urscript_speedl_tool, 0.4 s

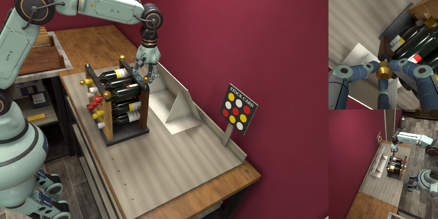R -13 540 818, 1 100 -1, -70 1 72, 19, tips 0 -16 145, 16 9 145, -15 9 145. Base. Camera 868, 7 65 76, 99 -11 0

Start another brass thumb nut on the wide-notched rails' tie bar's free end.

speedl(in_tool([-0.002, 0.013, 0.015, 0.01, 0.00, -0.03]), a=5)
rq_move(247)
set_thumb([0.000, 0.000, 0.000])
set_index([0.000, 0.000, 0.000])
set_middle([0.000, 0.000, 0.000])
set_base([0.000, 0.000, 0.000])
